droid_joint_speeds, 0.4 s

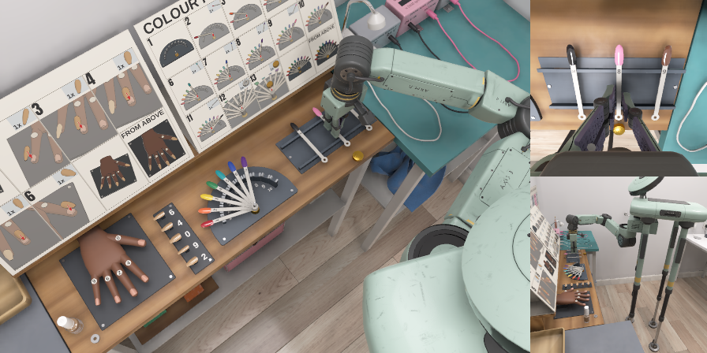R joints 57 99 -77 119 -76 97 -140, 636 29 40, 0 0 -100, 41 -91 0, 10. Torso joints 555. Base. Camera 109 338 1048, 40 -10 -91, -24 -97 1

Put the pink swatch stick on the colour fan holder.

[0.00, -0.03, -0.04, 0.02, -0.04, -0.02, 0.01, 0.91, 0.000, 0.000, 0.000, 0.000]
